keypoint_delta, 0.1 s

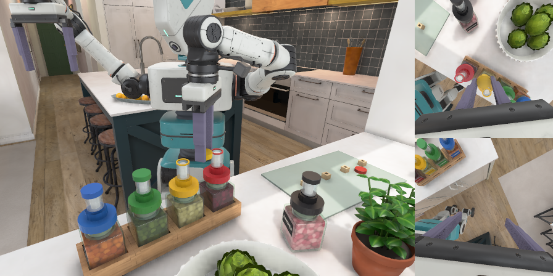R -463 91 763, 0 100 0, -100 0 8, 128. L -9 258 526, 0 100 1, -30 1 -95, 40. Base. Camera 500, 0 39 92, 100 0 0

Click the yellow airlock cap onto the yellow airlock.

R500500500501499500501500500 L501501499501499505496500490 B500500500
